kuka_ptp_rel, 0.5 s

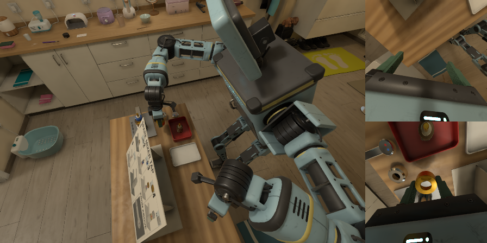R joints 124 30 -102 101 -86 80 -105, 500 -117 96, 0 0 -100, 9 100 0, 49. L joints 145 77 -98 123 106 -103 -4, 383 371 239, 0 0 -100, -78 -63 0, 110. Torso joints 396. Base. Camera 515 457 825, -15 -59 -80, -96 28 -3

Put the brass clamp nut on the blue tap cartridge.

R: PTP_REL {A1 4.89, A2 -0.64, A3 5.60, A4 -17.06, A5 5.86, A6 10.51, A7 -43.23}
R: GRIP(37.6)
L: PTP_REL {A1 -0.20, A2 0.09, A3 -0.14, A4 -0.15, A5 -0.18, A6 0.15, A7 -0.27}
